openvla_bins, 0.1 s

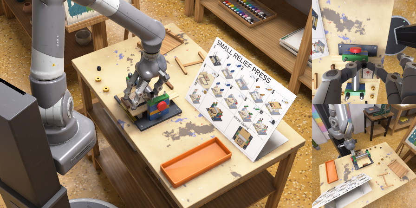R -17 -47 1657, -1 71 71, -85 37 -38, 11, tips 0 -18 176, 30 95 176, 0 16 178, -30 95 176. Base. Camera 1305, 0 -71 -71

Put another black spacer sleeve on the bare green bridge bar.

127 129 130 128 128 128 0 128 128 128 128 128 128 128 128 128 128 128 128 128 128 128
